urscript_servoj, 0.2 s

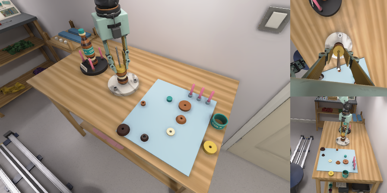R joints -10 39 106 0 35 130, 771 126 138, 0 0 -100, 87 -50 0, 47. Torso joints 151. Camera 365 -294 567, 53 36 -76, 53 -85 -3
servoj([-0.1687, 0.6822, 1.8467, 0.0012, 0.6128, 2.2621])
rq_move(187)
set_torso([0.151])

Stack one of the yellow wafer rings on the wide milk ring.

rq_move(167)
